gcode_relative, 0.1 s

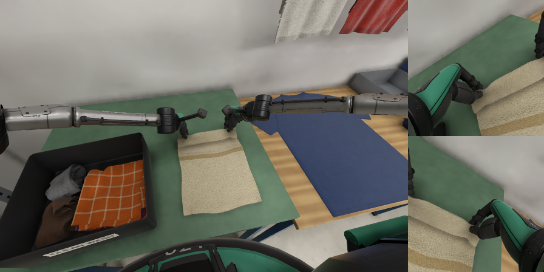R 528 -213 903, 1 17 -98, 100 0 1, 1, tips 16 36 125, 23 51 126, 7 52 126, -10 43 56, -22 42 51. L 527 -26 905, 1 -17 -98, -100 0 -1, 1, tips 15 -34 125, 24 -48 125, 5 -50 126, -10 -43 56, -22 -42 51. Base. Head -11 49. Camera 90 -15 1410, 63 -13 -77, -20 -98 1

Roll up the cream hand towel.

T1 G91 G1 X-2.9 Y0.1 Z2.8 A0.0 B-1.9 C0.0 S0.0
T2 G91 G1 X-2.5 Y-0.1 Z2.5 A0.1 B-1.9 C0.0 S0.0
